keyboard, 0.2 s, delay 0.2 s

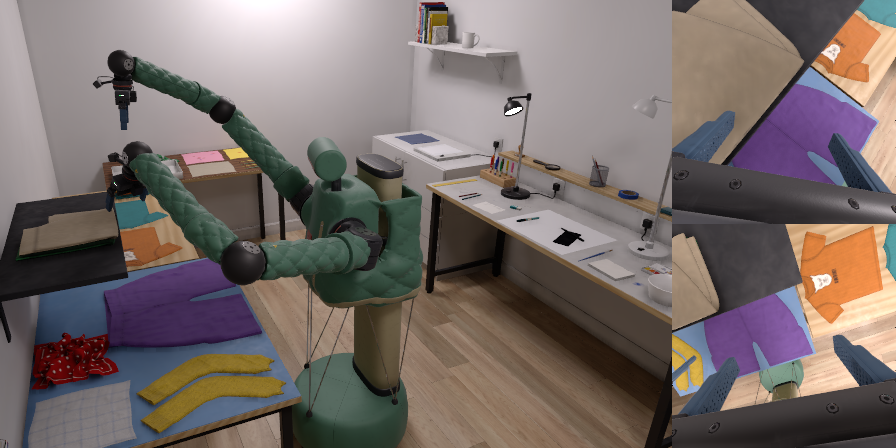R -764 432 1919, -9 100 -3, -29 0 96, 110. L -683 624 1625, -42 84 34, 63 0 78, 110. Base. Camera 1065, 0 40 92, 100 0 0

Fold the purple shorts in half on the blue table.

R> d4 f3 L> d2 f2 s1 q1
